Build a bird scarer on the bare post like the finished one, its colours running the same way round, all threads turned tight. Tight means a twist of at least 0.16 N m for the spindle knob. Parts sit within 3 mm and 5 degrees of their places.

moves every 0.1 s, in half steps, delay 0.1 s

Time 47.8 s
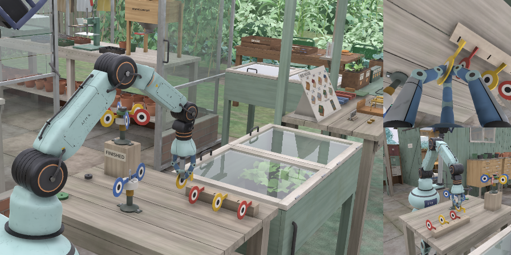C517 R500686709503600506582501442000t500491646i505504646m495504646e446581651

R415422468498532502500
R407428466498536504500
R403436464496538504500
R397442463496538504500
R393450461498538506500
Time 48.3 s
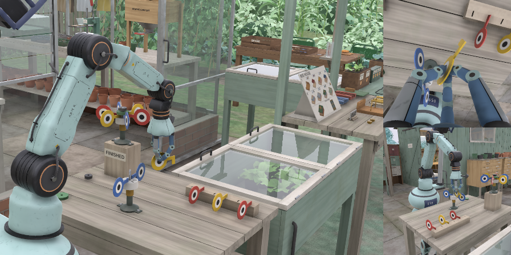C517 R477666701502600503560501420000t500491646i505504646m495504646e428565637

R389458459498538506500
R389472459498536504500
R389488461498534504500
R397520463498532506500
R417552470498528506500
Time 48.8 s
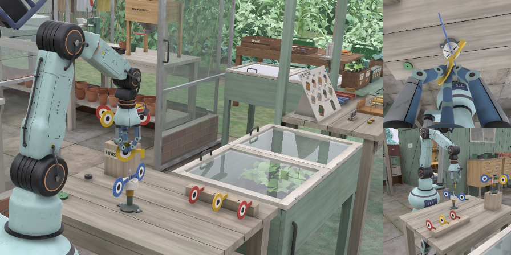C517 R451657691500600502533502406000t500491646i505504646m495504646e412556619

R450562483498518504500
R480556495500510502500
R496532498
hold
hold
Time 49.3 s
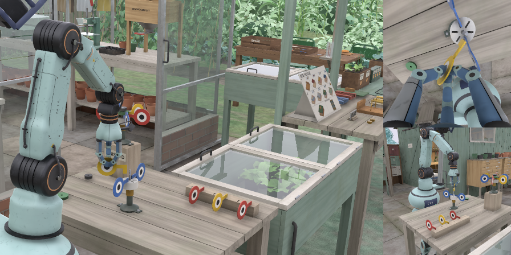C517 R436670685498600502515502401000t500491646i505504646m495504646e412556619

R500500500
R500502502
R500514502
R500526502
R500530502
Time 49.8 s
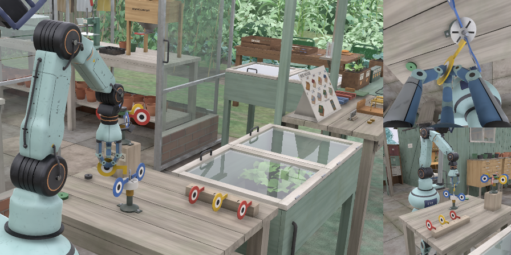C517 R435671686498600502515502401000t500491646i505504646m495504646e412556620

R502526502
R500520500502498500500
R500516500
hold
hold
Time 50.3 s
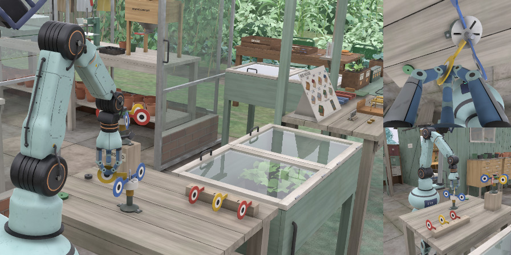C517 R436678686498600503516503401000t500491646i505504646m495504646e414557624

hold
R500510498
R500518500
R500518500
R500510500t500520488i477486482m524485481
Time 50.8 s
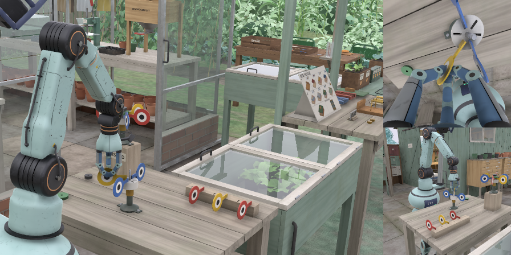C517 R436680686498600503516503401000t500491646i505504646m495504646e414557625

R500504500t500507497i492495495m509495495
Rt500499500i501500500m499500500
Rt500497500i503501500m498501500
Rt500496499i504502499m496502499
Rt500493499i506503500m492504500
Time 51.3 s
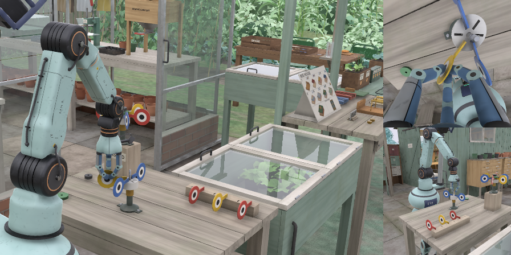C517 R436681686498600503516503401003t500488647i507505646m493505647e415558626

Rt500493499i506503500m493503500
Rt500497500
Rt500501500
hold
Ri501500501m499500500
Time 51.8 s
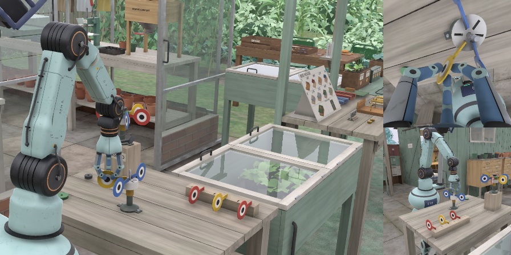C517 R436681686498600503516503401017t500483646i514509646m486508647e415558626

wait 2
R500470500t500496501i503501500m497502500
R506438500
R540428501500492498500
R580438502498482498500t500499500i501501500
R612464505498476498500
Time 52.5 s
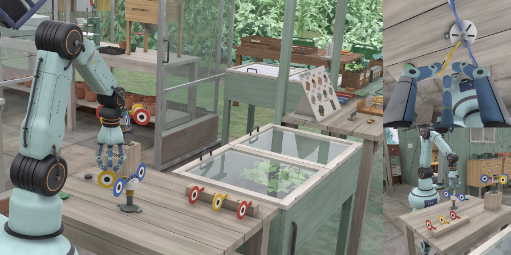C517 R439671686498600503519503402024t500480647i517510647m483510647e413556621

R626492505500472498500
R632508505500468496500
R634516505500466496500
R634522505500464496500
R632526505502464494500
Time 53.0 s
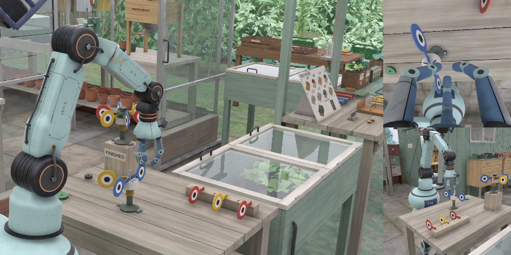C517 R468667687499600502541502409024t500480647i517510647m483510647e424561629

R628530505502464494500
R630534505502464494500
R630538505502466494500
R628540505502466496500
R624546505502468496500
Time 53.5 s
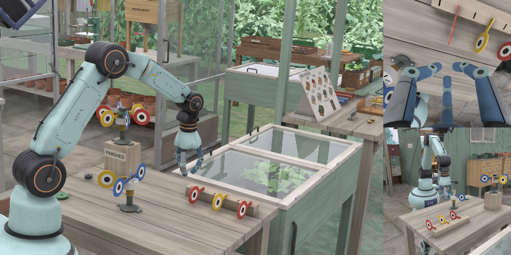C517 R507675688502600504571501430024t500480647i517510647m483510647e445573639

R614552505502474496500
R584554504502482496500
R548550505502490496500
R520532503
hold
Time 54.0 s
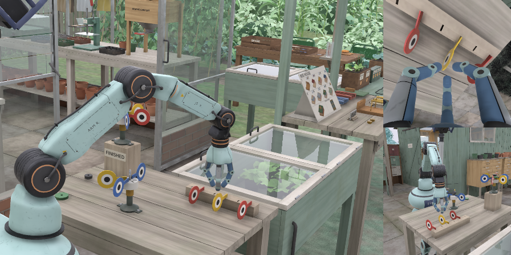C517 R533688689503600505584501446024t500480647i517510647m483510647e463591644

R500502500
hold
hold
hold
R500514502
